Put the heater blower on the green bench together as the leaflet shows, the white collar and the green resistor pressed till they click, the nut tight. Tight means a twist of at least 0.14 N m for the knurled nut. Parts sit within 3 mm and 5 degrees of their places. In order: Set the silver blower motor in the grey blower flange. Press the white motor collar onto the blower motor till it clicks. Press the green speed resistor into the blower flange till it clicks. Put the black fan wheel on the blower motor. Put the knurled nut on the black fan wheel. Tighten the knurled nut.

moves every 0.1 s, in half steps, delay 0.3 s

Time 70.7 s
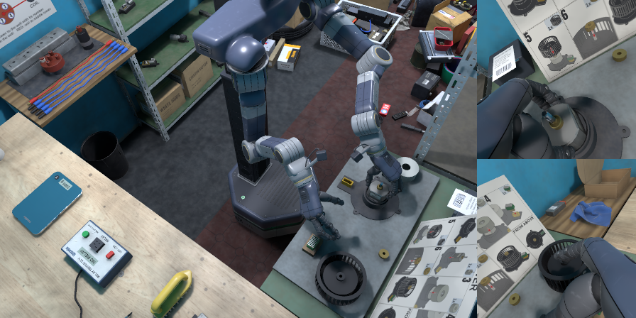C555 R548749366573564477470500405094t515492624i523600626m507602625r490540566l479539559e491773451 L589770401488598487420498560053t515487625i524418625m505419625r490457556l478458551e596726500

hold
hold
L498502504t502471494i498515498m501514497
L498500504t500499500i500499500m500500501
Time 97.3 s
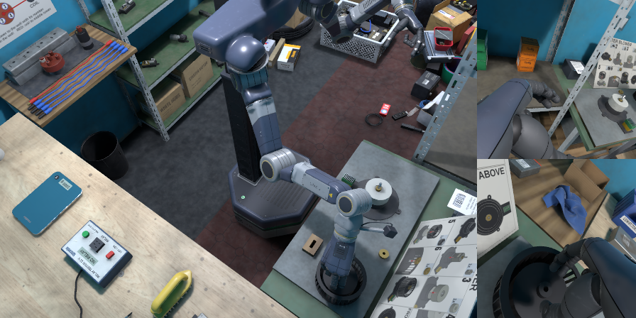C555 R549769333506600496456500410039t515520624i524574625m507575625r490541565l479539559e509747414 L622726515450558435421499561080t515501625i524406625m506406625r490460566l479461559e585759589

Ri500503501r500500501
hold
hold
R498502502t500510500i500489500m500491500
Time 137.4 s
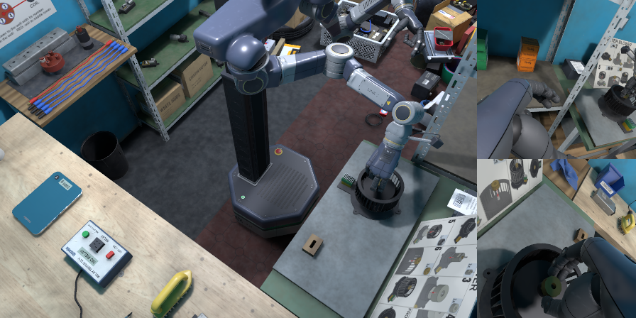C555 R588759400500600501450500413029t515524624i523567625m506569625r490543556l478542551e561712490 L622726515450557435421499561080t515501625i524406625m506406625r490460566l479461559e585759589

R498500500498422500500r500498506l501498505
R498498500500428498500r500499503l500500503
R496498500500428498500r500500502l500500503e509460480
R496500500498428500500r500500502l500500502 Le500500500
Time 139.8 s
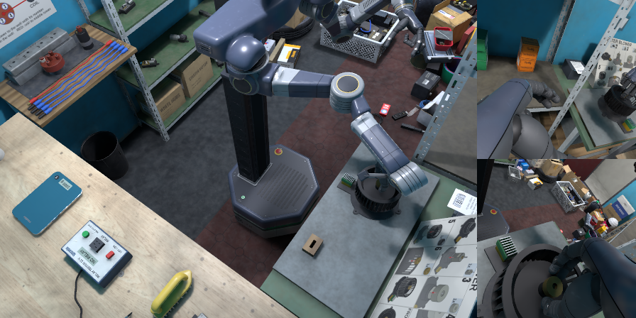C555 R588759400500600500513500599033t515523624i523571625m506570625r490540566l478539560e559700442 L622726515450557435421499561080t515501625i524406625m506406625r490460566l479461559e585758589

Ri500491500
Rt500505500i500494500m500496500
Rt500499500i500496500m500496500
Rt500499500i500501500m500496500
Rm501499500
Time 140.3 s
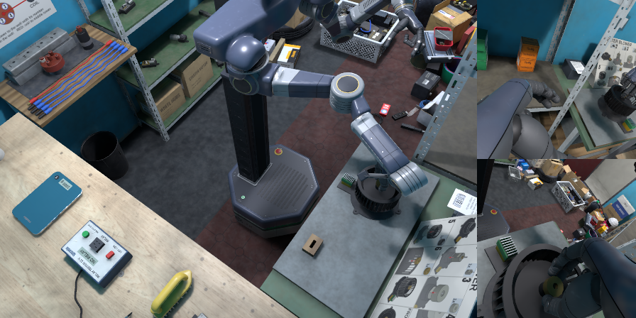C555 R588759400500600500513500599024t515526625i524565625m506567625r490540566l478539560e559700441 L622726515450557435421499561080t515501625i524406625m506406625r490460566l479461559e585758589

Rt501506499i500498500
Rt501512497i499495499m500497498r500500497l501501498
Rt501516496i499493498m499494497
Rr500500497l501501497
R498498502500506500500i499494498m500493498r500500497
R498498502500524500500r500500497l500500498
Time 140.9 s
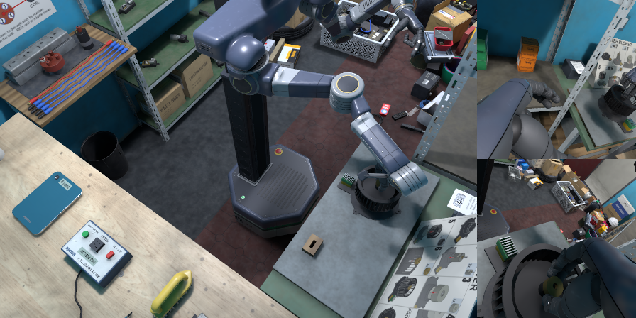C555 R588759400500600500513500599022t515527624i524563625m507565625r490540565l479539559e559700441 L622726515450557435421499561080t515501625i524406625m506406625r490460566l479461559e585758589

R498498502500544498500r500500497l500500498
R498498502500568500500r500500497l500500498
R498498500500588500500e512472547
R498498500500598500500r500501497l500501498
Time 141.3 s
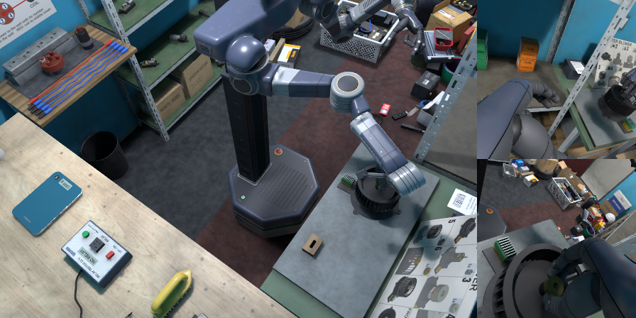C555 R588759400500600500521500598020t515528624i523563625m506565625r490540561l479540556e560700442 L622726515450557435421499561080t515501625i524406625m506406625r490460566l479461559e585758589

R498498500500600500500
R496498500498600500500e511478578
R496498500498602500500r500501499l500501498e507476586
R496498500500602500500
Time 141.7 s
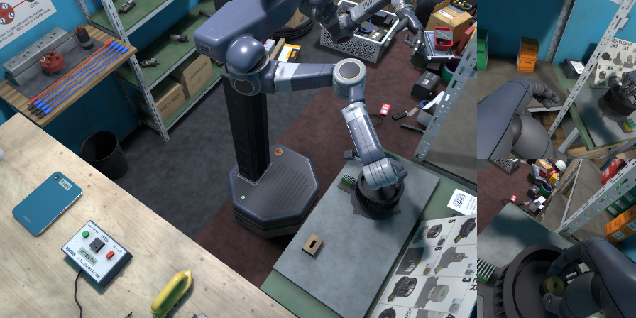C555 R588759401500600501574500567020t515528624i523563625m507565625r490540558l479540554e563695453 L622726515450557435421499561080t515501625i524406625m506406625r490460566l479461559e586759590

R496498500500602500500e494488594
R496498500500602502500r499501499
R494498500500598502500e484500593
R494498500498586500500e481490573
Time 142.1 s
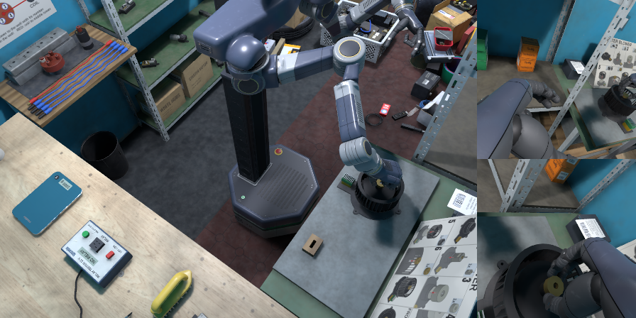C555 R588759401500600501600500496020t514529624i523563625m507565625r490541557l478542551e564691471 L622726515450557435421499561080t515501625i524406625m506406625r490460566l479461559e585758589

R494500500498574502500
R496500500500568502500
R496498500500568502500
R496498500498566502500
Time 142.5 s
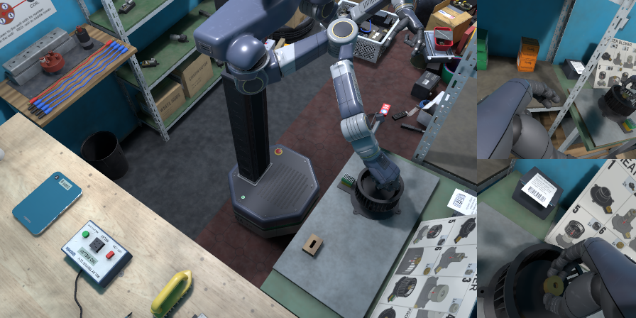C555 R588759401501600501572500431020t514529624i523563625m507565625r490542556l478542551e561688490 L622726515450557435421499561080t515501625i524406625m506406625r490460566l479461559e585758589

R496498498500568502500e497580518
R496498498500576502500e498612500
R496498500500584502500e501598480
R494500500500592500500
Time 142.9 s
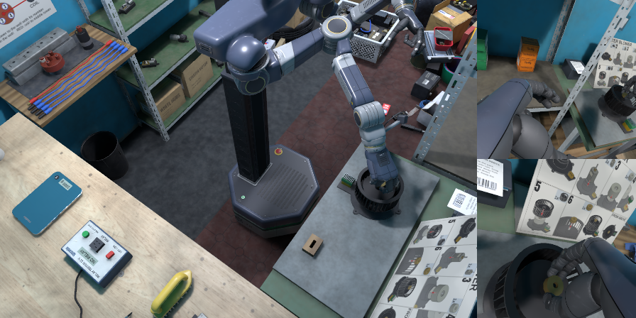C555 R588759401501600500529500404020t515529624i523564625m507566625r490542556l478542551e559695499 L622726515450557435421499561080t515501625i524406625m506406625r490460566l479461559e586758589

R494500500502598500500
R494498500502590500500
R494498502500576500500e521484431
R494498502500558498500e516474445
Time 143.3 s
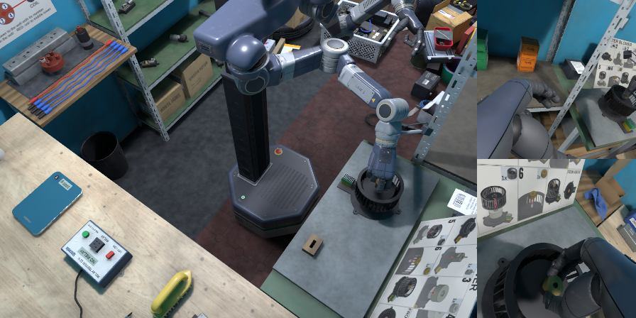C555 R588759400500600500468500405020t515529624i524564625m507565625r490542556l478542551e559714496 L622726515450557435421499561080t515501625i524406625m506406625r490460566l479461559e585758589

R494498502502540498500
R494498502502522498500
hold
hold
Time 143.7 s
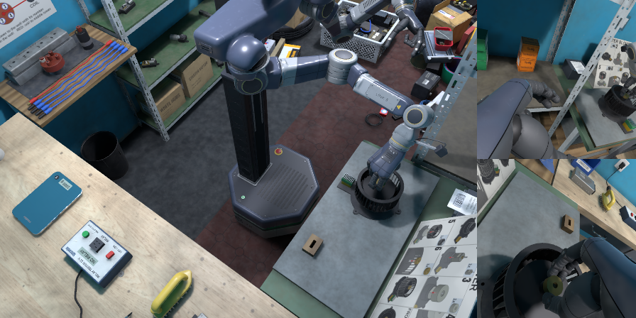C555 R588759400499600499424499435020t516529624i523564625m507565625r490542556l478542551e563712482 L622726515450557435421499561080t515501625i524406625m506406625r490460566l479461559e585758589

R496498500500500500500
hold
hold
hold
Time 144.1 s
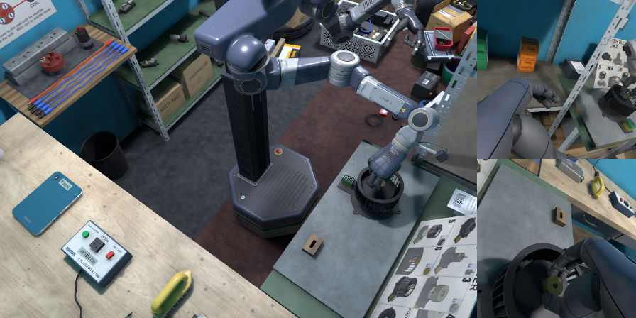C555 R588759400500600499416499446020t516529624i523563625m507565625r490542556l478542551e564711479 L622726515450557435421499561080t515501625i524406625m506406625r490460566l479461559e585758589

Rt500512497r500501500
R494498502502494498500t500506499i500497500m500497499
R494498504502484498500t500499500i500501500m500501500r500499500
R496498504502466498500t500499500i500502500m500502500r500499500
R496500502502446498500t499498500i500503500m500503500
R498500502502424498500t499497500i500504500m500504500e483506565
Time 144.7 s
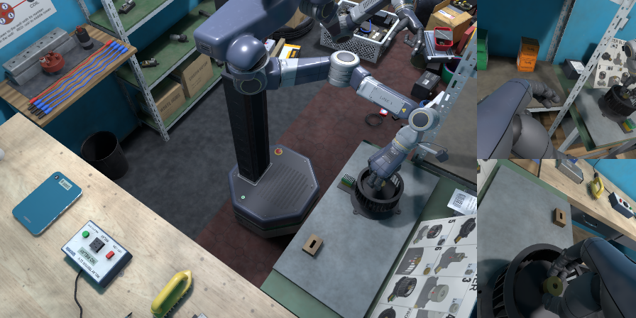C555 R588759400499600499416499445021t516528624i524563625m507564625r490543556l478542551e564711479 L622726515450557435421499561080t515501625i524406625m506406625r490460566l479461559e585758589

R498500502500410500500i500504500m500504500
R498500502500406500500m500503500r500500502l500499501e480488563
R498500500500408500500i500502500r500500503l500498504
R498498500500414498500r500499504l500499503
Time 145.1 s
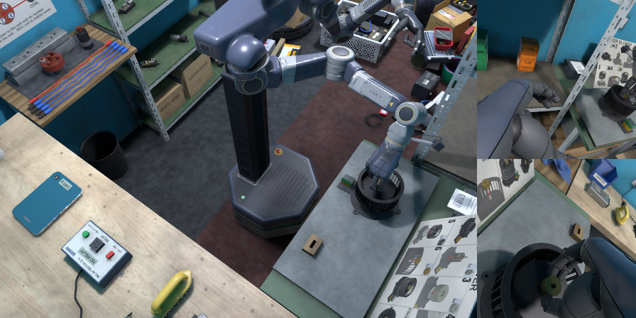C555 R588759400500600500443500418027t516525625i524567625m507568625r490542556l478542551e561713490 L622726515450557435421499561080t515501625i524406625m506406625r490460566l479461559e585758589

R496498500498422498500t499500500i500501500r500497504l501498503e500452512
R496498500498426498500r500499505l501499504e506458494 Le502500500
R496500500498426500500r500500504l501499504
R496500498498426500500r500501503l501500504
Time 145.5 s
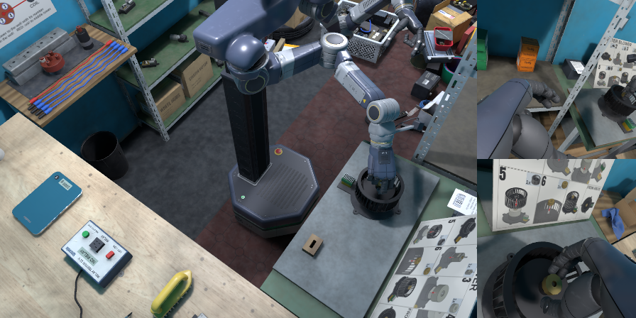C555 R588759401499600501508501400032t516523625i524570625m507571625r490541559l478540554e558708500 L622726515450557435421499561080t515501625i524406625m506406625r490460566l479461559e585758589

R496500500500422500500r500500502l500500502
R498498500500412500500r500500502l500500501
R496500498500406500500e522492411
R496500498500402500500
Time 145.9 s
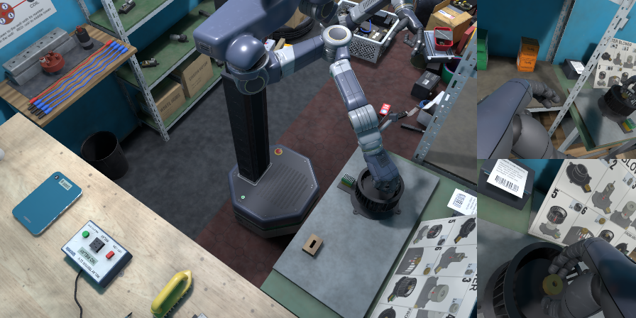C555 R588759401500600500559500419032t515523625i524570625m507571625r490540564l479539558e560701496 L622726515450557435421499561080t515501625i524406625m506406625r490460566l479461559e585758589

R498498500502400498500
R496500502502400500500e504506396
R496500502502400500500
R496500502502400500500e494510410
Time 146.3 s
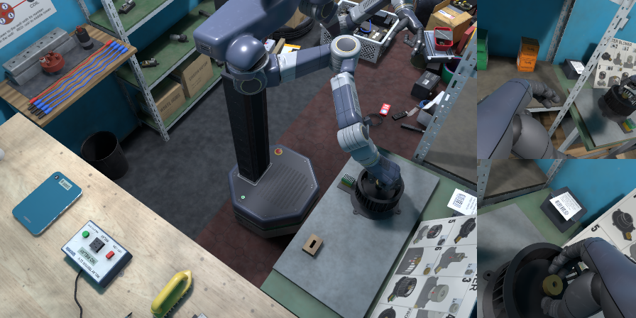C555 R588759400499600499597500475032t515523625i524570625m507571625r490540566l478539559e564699479 L622726515450557435421499561080t515501625i524406625m506406625r490460566l479461559e585758589

R494500500502400502500
R494500500502400500500e485504423
R494502502502406500500e485488433
R496498500500418500500
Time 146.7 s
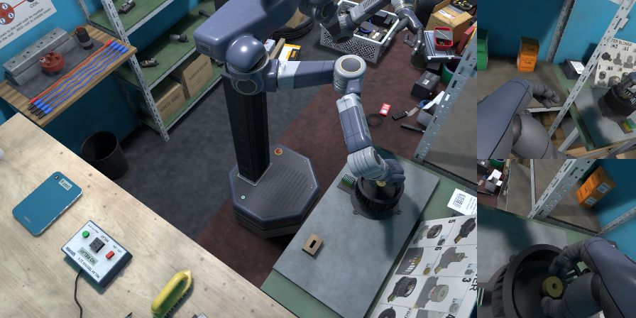C555 R588759401500600499592500540032t515523625i524570625m507571625r490540566l478539559e564701459 L622726515450557435421499561080t515501625i524406625m506406625r490460566l479461559e586759590

R496498500500436500500e488500459
R496500502500456500500
R500496500500474498500e495492484
R498498500500490500500
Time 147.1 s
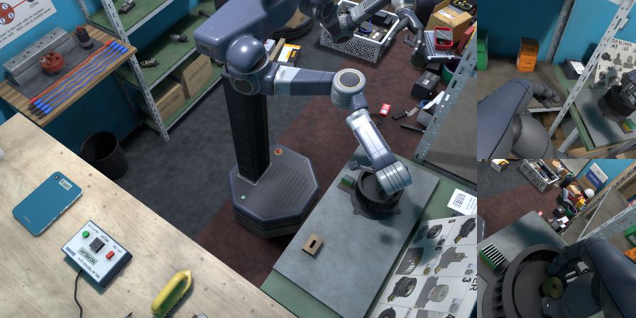C555 R588759401500600500535500594032t515523625i524570625m507571625r490540566l478539559e561701445 L622726515450557435421499561080t515501625i524406625m506406625r490460566l479461559e585758589

hold
hold
hold
Rt500506500i500495500m500495500
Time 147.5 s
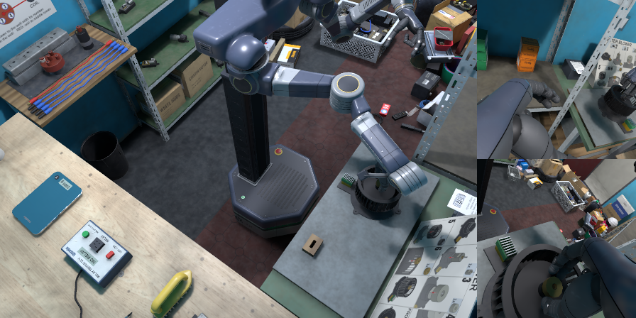C555 R588759401500600500513500599032t515523625i524570625m507571625r490540566l478539559e560700442 L622726515450557435421499561080t515501625i524406625m506406625r490460566l479461559e585758589

hold
Rt500506500i500495500m500495500
Rt500500499i500495500m500495500
Rt500504499i500499500m500499500
Rt501509498i500498499m499498499r500500498l501500499
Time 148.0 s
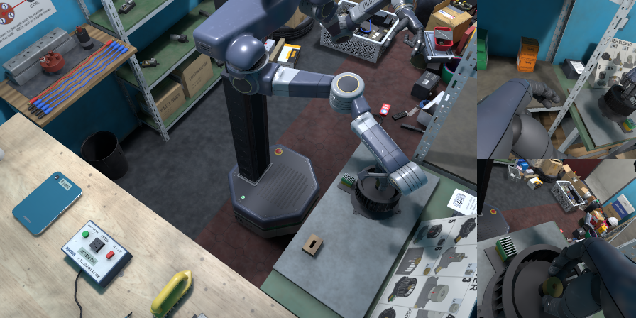C555 R588759401500600500514500599026t515526625i524567625m507567625r490540566l478539559e560700442 L622726515450557435421499561080t515501625i524406625m506406625r490460566l479461559e585758589

Rt501514497i499497499m499496498r500500497l501500497
Rt501515497i499496499
R498500502500506500500t501515496i499496499m500494498r500500497l501500497
R498500502500524500500i499495498r500500497
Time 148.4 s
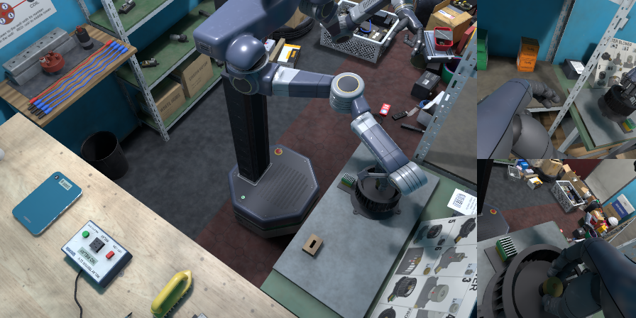C555 R588759400500600500514500599022t515527625i524563625m506565625r490540565l479539559e560700442 L622726515450557435421499561080t515501625i524406625m506406625r490460566l479461559e585758589

R498500504500548498500m500494497l500500498e507484522
R498500504500572500500r500500497l500500498 Le502500500
R498498502500588500500l500500498
R498498502500598500500
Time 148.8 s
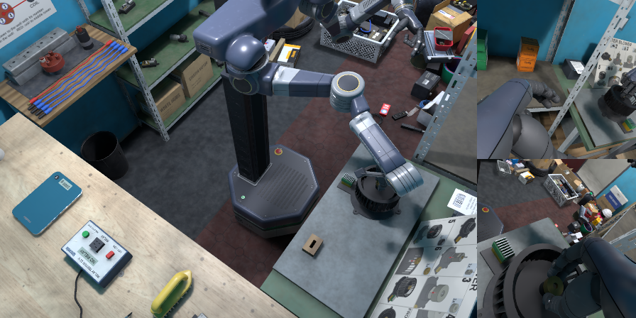C555 R588759400500600500526500596020t515529624i523563625m506565625r490540561l479539555e560700443 L622726515450558435421499561080t515501625i524406625m506406625r490460566l479461559e585758589

R498498502500602500500m500494498r500501498l500501498
R498498500500602500500e509478576
R498498500498602500500
R498498500498602500500r500501499l500501499e500484592
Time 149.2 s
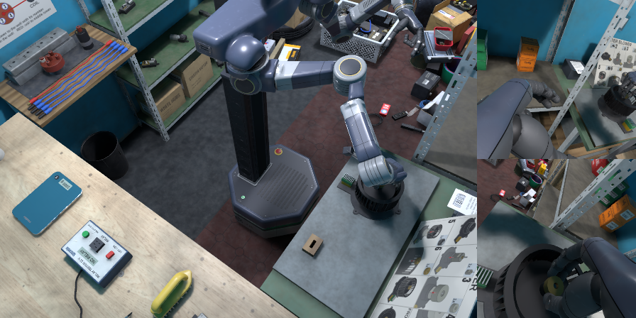C555 R588759401500600500581500558020t514529624i523563624m506565625r490540559l479539553e563694453 L622726515450557435421499561080t515501625i524406625m506406625r490460566l479461559e585758589

R498498500500602500500
R496498498500602500500e488496598
R496498498498596502500r499501499l500501500e482494591
R496498500498584502500e481488571
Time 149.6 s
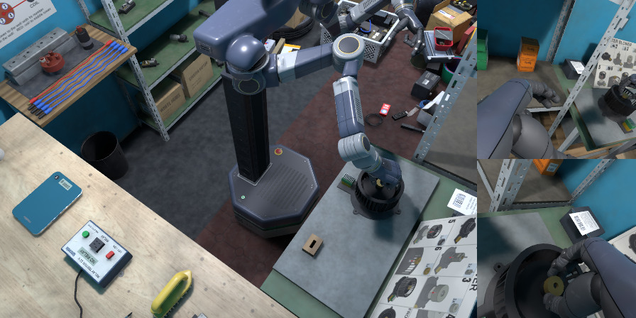C555 R588759401500600501599500485020t514529624i523563625m506566625r490541557l478541551e564690472 L622726515450557435421499561080t515501625i524406625m506406625r490460566l479461559e585758590

R494500500498574500500
R494500498498570500500
R496498498500568502500t502511497m499491497r500501499
R496498498500566502500
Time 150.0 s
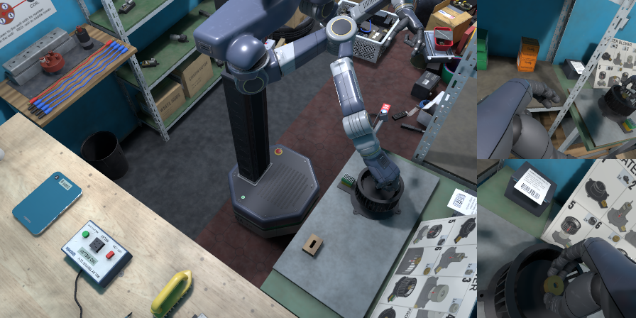C555 R588759401500600501567500426020t514530624i523564625m506566625r490542556l478542551e561688490 L622726515450557435421499561080t515501625i524406625m506406625r490460566l479461559e585758589

R494498498500568502500e495586522
R494498500500576502500e496616504
R496498500500584502500
R496500500500594500500
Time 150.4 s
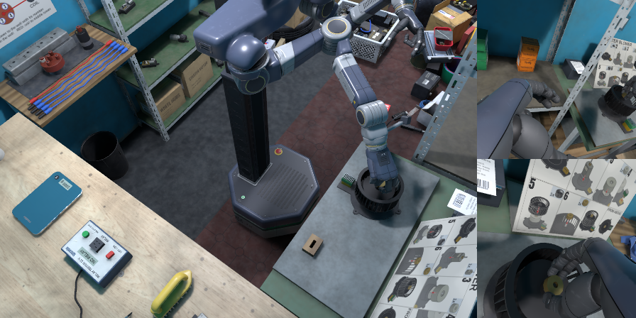C555 R588759401501600501522500402020t516530624i523565625m506566625r490543556l478542551e559695499 L622726515450557435421499561080t515501625i524406625m506406625r490460566l479461559e585758589

R494500500500598498500
R494498500500590500500
R494498502502576500500t499512496m500493497e521484429
R494498502502556500500
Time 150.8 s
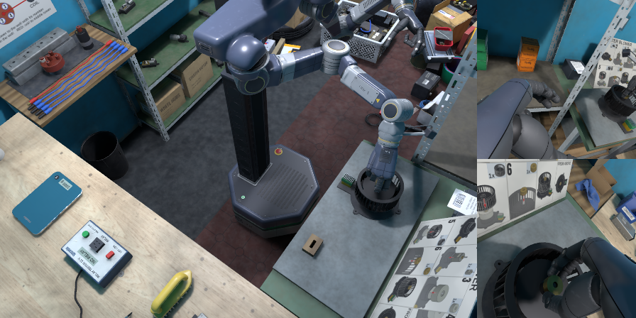C555 R588759401500600500458500409020t516530624i523565625m506566625r490543556l478542551e559713495 L622726515450557435421499561080t515501625i524406625m506406625r490460566l479461559e585758589

R494498502502538498500e510480458
R494498502502520498500
hold
hold
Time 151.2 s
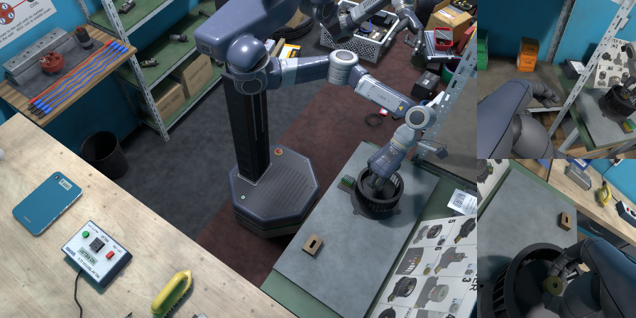C555 R588759400499600499419499441020t516529624i523564625m506565625r490543556l478542551e563712482 L622726515450557435421499561080t515501625i524406625m506406625r490460566l479461559e585758589

Rt498513497m500494498
R496498500500500500500
hold
hold
hold
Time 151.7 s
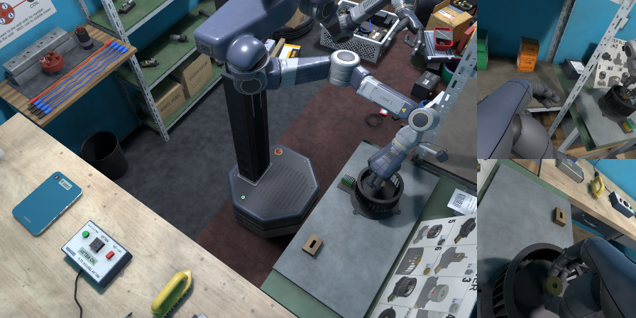C555 R588759400499600499416499446020t515528624i523564625m506565625r490543556l478542551e564710479 L622726515450557435421499561080t515501625i524406625m506406625r490460566l479461559e585758589

R494498502502494498500t499512497i500496499m500495498
R494498504502484498500t499506499i500498500m500498499
R496500504502466498500t500499500i500501500m500501500
R496500504502446498500t500498500i499502500m500502500e488506554
R496500504502424498500t499497500i500503500m500503500
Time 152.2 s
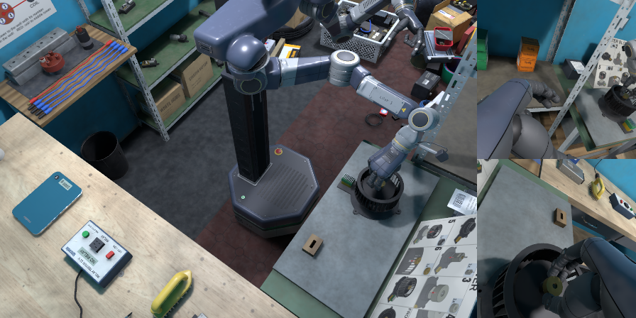C555 R588759400499600499417499444021t515528625i524563625m506565625r490543556l478542551e564711479 L622726515450557435421499561080t515501625i524406625m506406625r490460566l479461559e585758589

R498500502500410498500t499497500i500504500m500504500
R500500502500406498500e480488563
R498500500500406500500
R498498500498414500500i500501500
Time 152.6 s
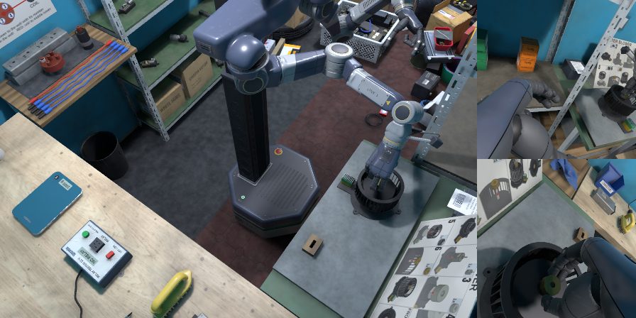C555 R588759401500600501450500413027t515525625i523567625m506567625r490543556l478542551e561712490 L622726515450557435421499561080t515501625i524406625m506406625r490460566l479461559e585758589

R498498500498422498500t500499500i499500500r500499501l500499501e500446512
R496498500498426498500i500501500m500501500r500499502l500500503e506452494 Le502500500
R496498498498430498500r500498506l501498505
R496498498500430500500l500499503
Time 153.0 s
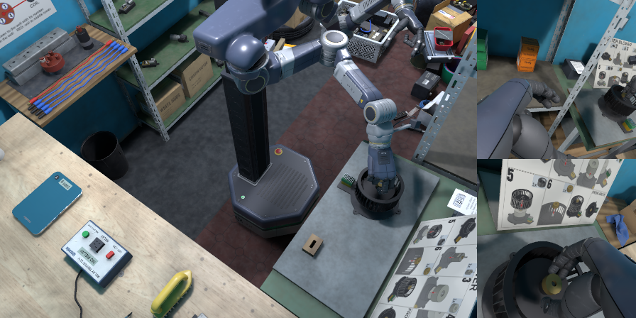C555 R588759401499600501514501401031t515523625i524570625m506569625r490543556l478542551e558708500 L622726515450557435421499561080t515501625i524406625m506406625r490460566l479461559e585758589

R496500500500426500500r500500504
R496500500500416500500r500500503l500500502
R496498498500408500500
R498498498500402498500r500500502e518496403
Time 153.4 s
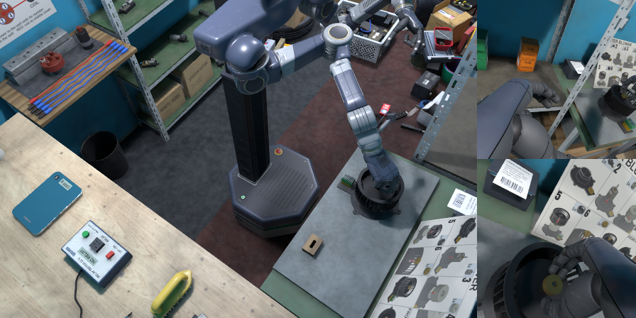C555 R588759401499600501563501422033t515522625i524570625m506570625r490541562l478540555e560699496 L622726515450557435421499561080t515501625i524406625m506406625r490460566l479461559e585758589

R498500500500400498500r500500502l501500502 Le500500500
R496500500500400500500
R494500500502400500500
R492502502502400502500l500499501
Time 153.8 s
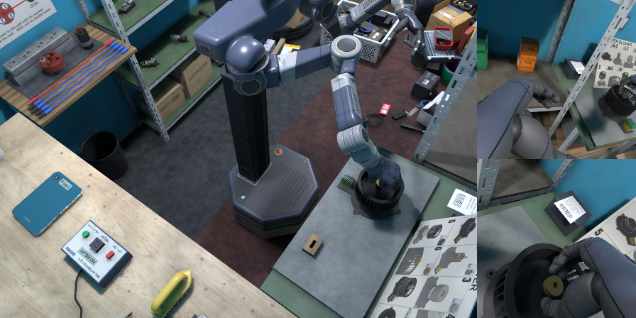C555 R588760401500600500598500481033t515522625i524570625m506570625r490541564l478540557e564698480 L622727515450557435421499561080t515501625i524406625m506406625r490460566l479461559e586759590

R496500500502400500500e489516418
R496502502502400500500e485508421
R494500500502404500500e485492431
R494500500500416500500
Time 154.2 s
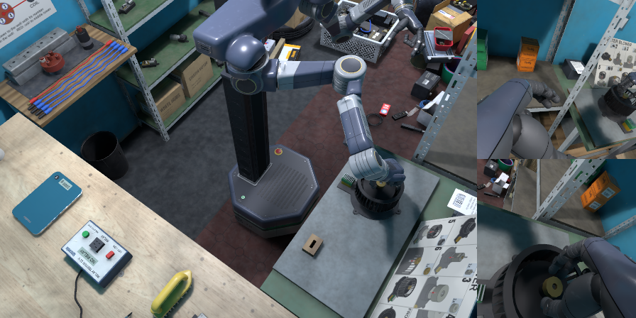C555 R588759401500600499585500553033t515522625i524570625m506570625r490541566l478539559e564700460 L622726515450557435421499561080t515501625i524406625m506406625r490460566l479461559e585758589

R496498500500432500500e488502457
R496500502500452500500
R500496500500470500500e493496480
R498498500
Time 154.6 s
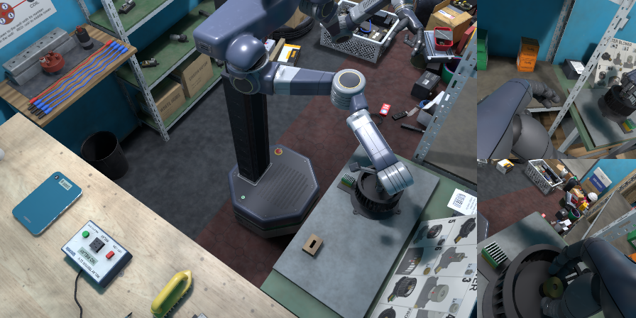C555 R588760401500600500532500595033t515522625i524570625m506570625r490541566l478539559e561701446 L622726515450557435421499561080t515501625i524406625m506406625r490460566l479461559e585758589

hold
R496500500500500498500
hold
R498500502500500500500
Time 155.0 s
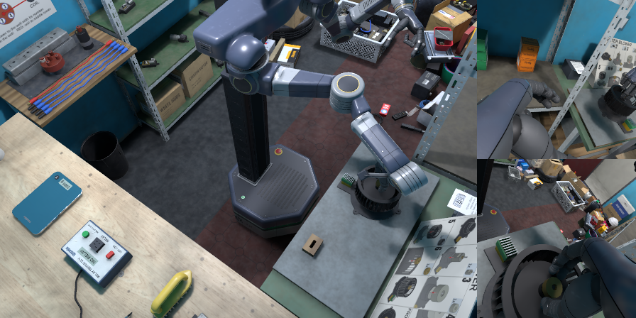C555 R588759401500600500513500599033t515522625i524570625m506570625r490541566l478539559e560700442 L622726515450557435421499561080t515501625i524406625m506406625r490460566l479461559e585758589

Rt500507499i500496500m500496500
Ri500491500
R496498500i500496500m500496500
Rt500499500i500496500m500496500
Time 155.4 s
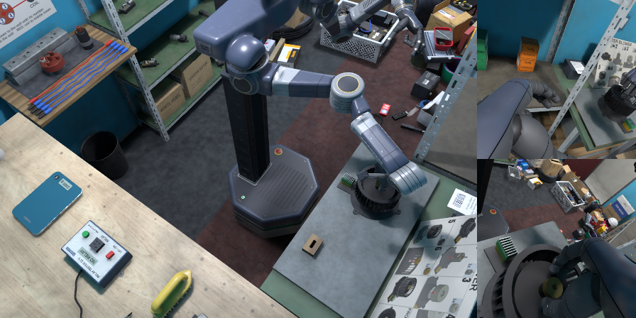C555 R588759401500600500513500599033t515522625i524570625m506570625r490541566l478539559e560700442 L622726515450557435421499561080t515501625i524406625m506406625r490460566l479461559e585758589

Rt500499500i500497500m500496500
Rt500501500i500499500m500498500
Rt501508498i500499499m500499499l501500499
Rt501515497i499497499m500496498r500500497l501500497
